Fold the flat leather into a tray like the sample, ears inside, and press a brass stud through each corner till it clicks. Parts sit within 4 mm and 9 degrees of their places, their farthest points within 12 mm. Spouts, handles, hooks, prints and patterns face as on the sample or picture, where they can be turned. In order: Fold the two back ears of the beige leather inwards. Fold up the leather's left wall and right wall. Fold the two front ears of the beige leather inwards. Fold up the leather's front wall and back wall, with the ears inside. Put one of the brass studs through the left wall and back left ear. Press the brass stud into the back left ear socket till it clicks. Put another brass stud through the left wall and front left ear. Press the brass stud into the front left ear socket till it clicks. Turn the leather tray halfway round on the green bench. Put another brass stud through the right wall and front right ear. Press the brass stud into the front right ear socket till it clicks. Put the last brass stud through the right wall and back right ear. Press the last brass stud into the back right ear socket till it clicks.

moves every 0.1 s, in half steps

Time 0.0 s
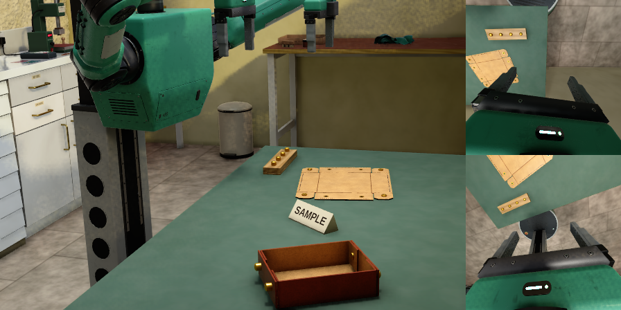C515 R505548657500600501449501414110e443510588 L559557720499600500551500586110e570515812

R498498501 L498498501
B499497503
B498489510
B496478519
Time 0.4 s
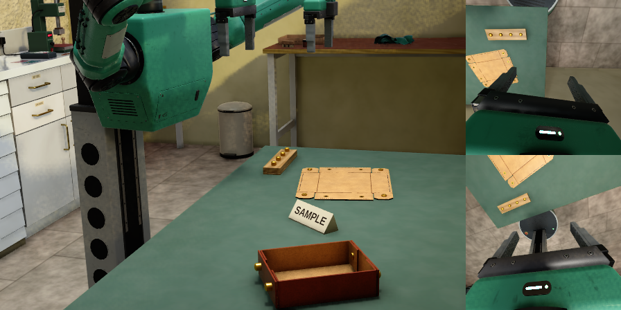C515 R505548657500600500450500413110e443510587 L559557721499600500550501587110e568515812

B494467529
B493457537
B492448545
R496500498 B491442551
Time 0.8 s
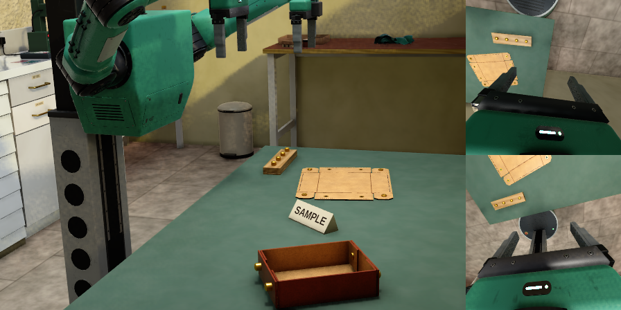C515 R502548650500600501459501409110e448510575 L548557720499600500541500591110e549515812

B490436557
B490434559
B490431561
B490433559
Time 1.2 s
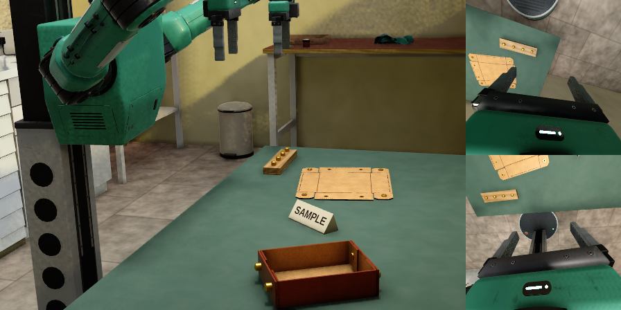C515 R499548639500600501478501403110e459510558 L531557717499600500522500597110e519515808

B491433558
B491439554
B492445548
B492453542
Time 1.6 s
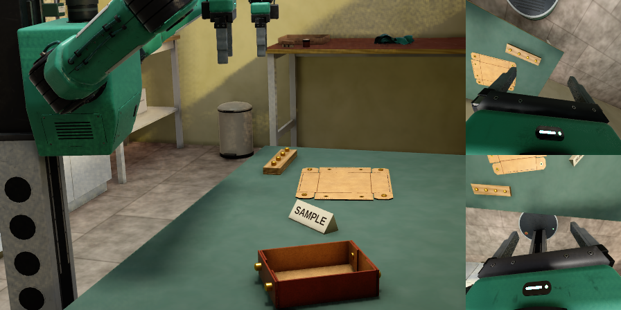C515 R498548629500600501493501400110e471510543 L519557711499600500507500600110e491515799

B493462534
B495472525
B497483515
L499500504
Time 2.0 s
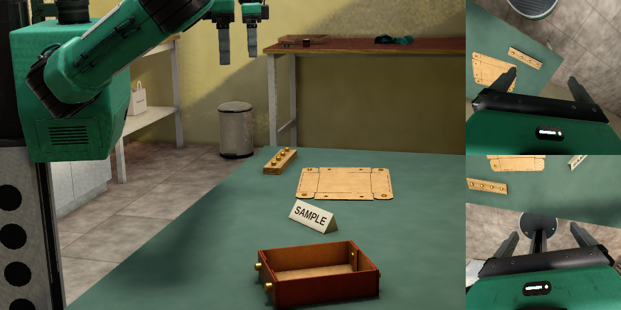C515 R498548625500600501499501400110e479510536 L513557708499600500501500600110e478515793

hold
hold
hold
hold
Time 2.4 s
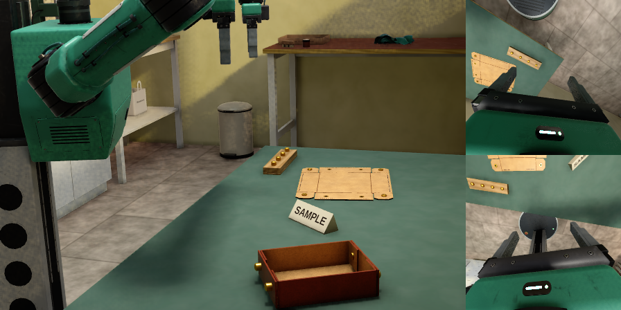C515 R498548626500600501499501400110e479510536 L513557709499600500501500600110e477515793

hold
hold
hold
hold
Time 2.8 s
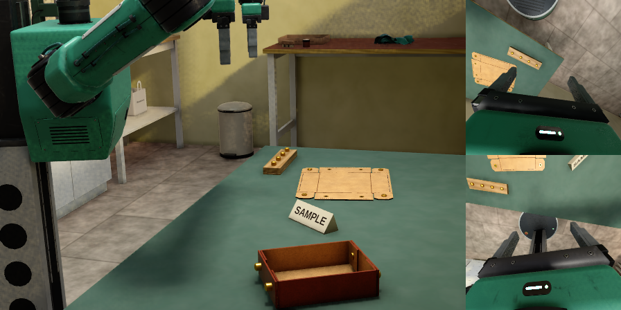C515 R498548626500600501499501400110e478510536 L513557709499600500501500600110e478515793

Le512518499
Le524540499
Le530554499
Le532560496
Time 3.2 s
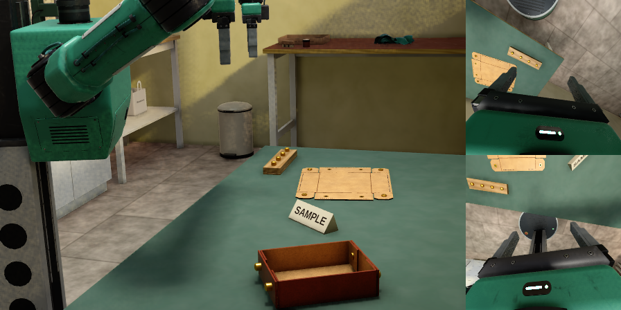C515 R498548626500600501499501400110e479510536 L513557709499600500501500600110e481521794

Le531558492
Le531560490
Le531558486
L498500498e530560484
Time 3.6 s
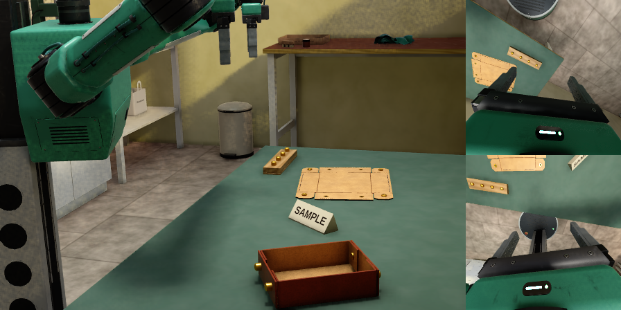C515 R498548626500600501499501400110e478510536 L513557709499600500501500600110e487533792

Le530558480
Le524546481
hold
hold
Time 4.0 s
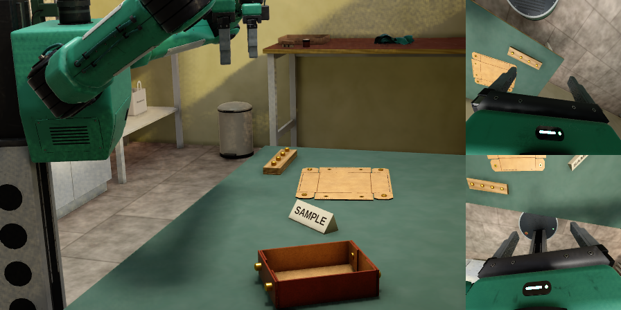C515 R498548626500600501499501400110e478510536 L513557708499600500501500600110e491542789

hold
L496498500
R498498500500500500491 L498498500500500500492
R510508497500514500500 L507506495500488500500e500490498
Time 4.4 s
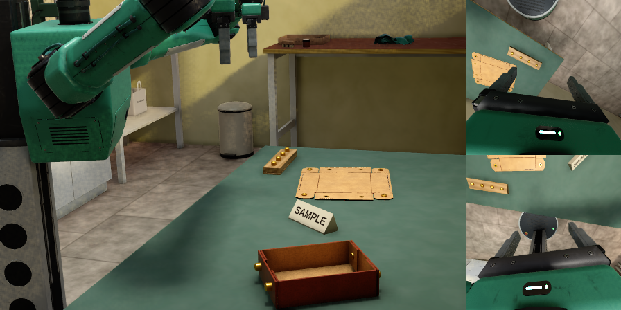C515 R498548626500600501498501400101e478510536 L513557708499600500500500600102e491542789

R527522493500536500483 L523516487500472500480e496474500
R547538487500558500500 L544530477500450500500e495452494
R562550483500576500486 L559542471500432498485e498440484
R570556480500588500500 L569548466500422498500e511460475
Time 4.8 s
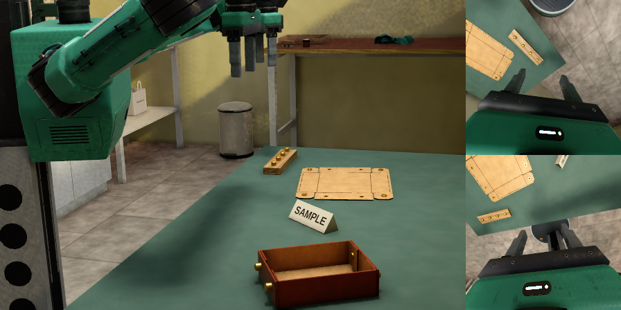C515 R509557623500600500454500411073e479512535 L523564704499600500462500593074e491533788

R572558480500590498486 L573550466500418498486e526488463
R574558481500590498500 L574552463500416498500e535506456
R572558482500590500486 L571552466500416498485e535514456
R572556482500590500500 L571552466500416498500e536512450
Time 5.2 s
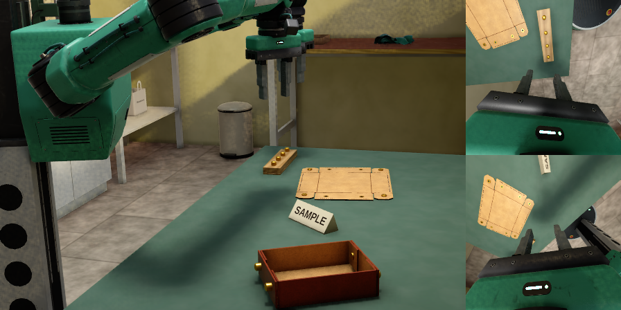C515 R523568619499600500413500451045e481514536 L537574697499600500420499561045e497532780

R572558482498590498486 L570552464500418498486
R572558482498590498500 L570552464500418498500
R570556482500588498485 L570552464500418498485
R572558482500590498500e524516519 L572552464498416498500
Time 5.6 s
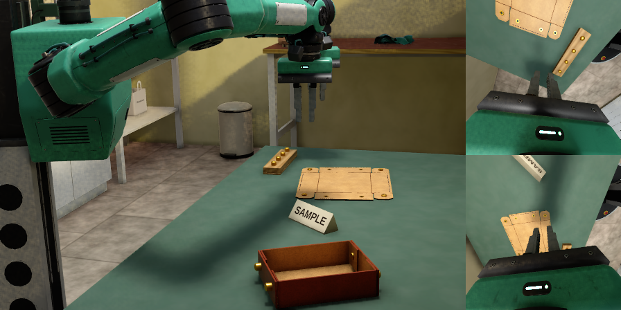C515 R541583615499600500402499522016e486518539 L554587689499600501400499498016e504535768

R572556482500590498493e527514525 L572552464500416498493
R573556484500590498500e531518529 L571552466500416498500
R572556482500590498492e532520531 L571552466500418498493
R572558482500590498500 L572552464500416496500
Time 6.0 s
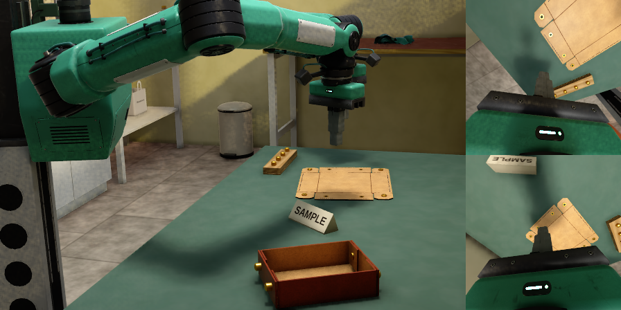C515 R557595610500600500436500577000e491521544 L570598681499600500419499442000e510540755

R572558482500590498500 L570552464500416498500
R573558484500590500500 L568550464498418498500
R571556484498588500500 L567548466500422498500
R563548485498578498500 L557542471500432498500
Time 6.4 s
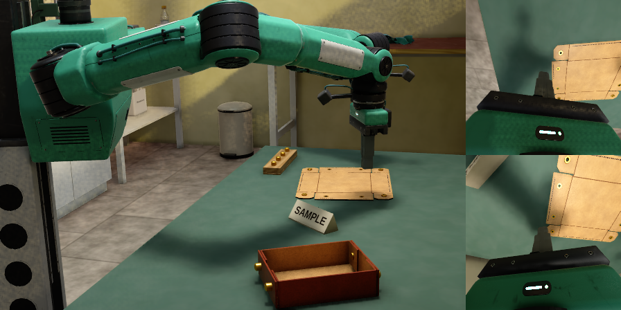C515 R570606607499600500487500599000e498528551 L583607675499600500458500409000e514546738

R547536489500560498500 L542532477500448498500
R528520495500536498500 L521518488500470498500
R510506499500516498500 L505506493500488498500
hold
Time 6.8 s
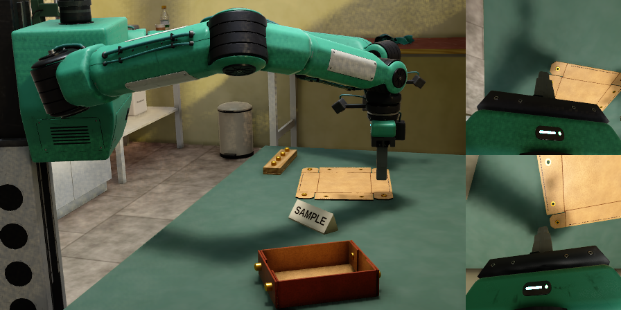C515 R578612605500600500518500598000e502531555 L589612672499600500482500402000e515550729

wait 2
L498498502
hold
R496494502 L496496502
hold
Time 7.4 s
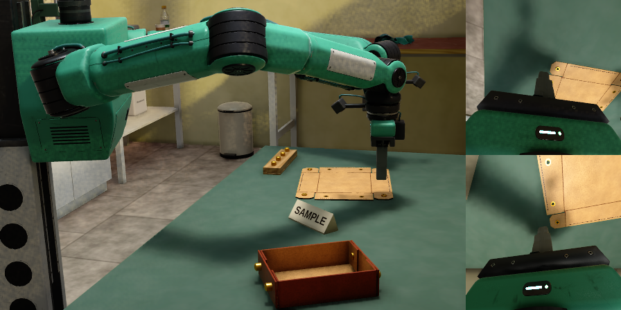C515 R577612605500600500518500598000e501531555 L589612672500600500482500402000e515550729

R496496502 L496496502
hold
hold
R500522502e510512513 L496522500
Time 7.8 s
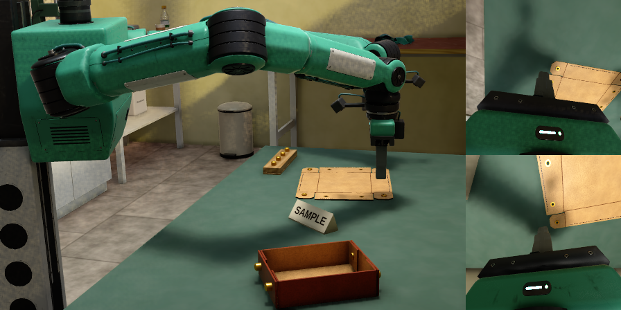C515 R577612605500600500518500598000e501531555 L589612672500600500482500402000e515550729

R504544502 L494546499
R506558501 L494562497
R506554501 L496556496
R502540500 L494542499
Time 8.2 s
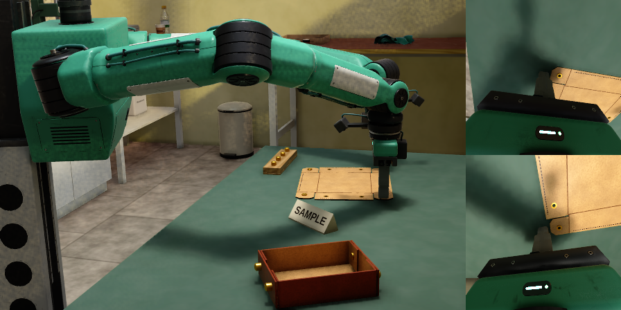C515 R579622605500600500518500598000e504536557 L589623671499600500482500402000e516555728

R498524500500500500500 L496524500
L496508502
hold
R498502502
L498500502
hold
